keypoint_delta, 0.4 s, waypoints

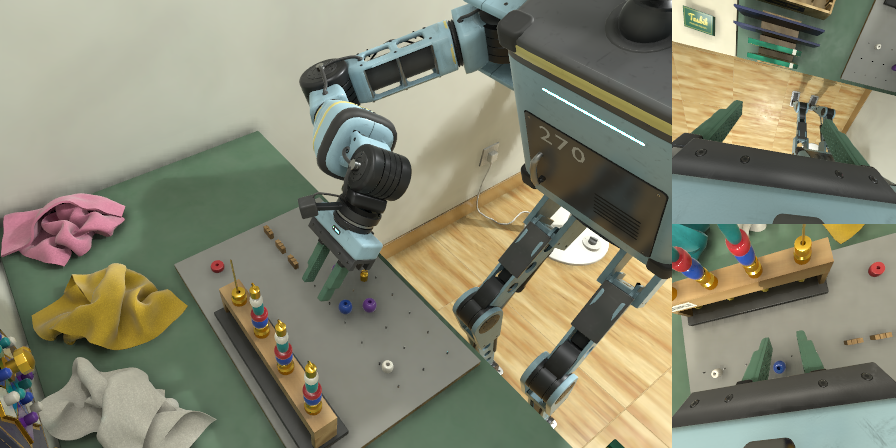R -27 656 507, -43 85 -29, -57 0 82, 35. L 391 391 252, 0 100 0, -57 0 82, 110. Base. Camera 743, 0 72 70, 100 0 0

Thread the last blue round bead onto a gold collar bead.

R544524499500500502500500502 L500500501499500499500500499 B500499500
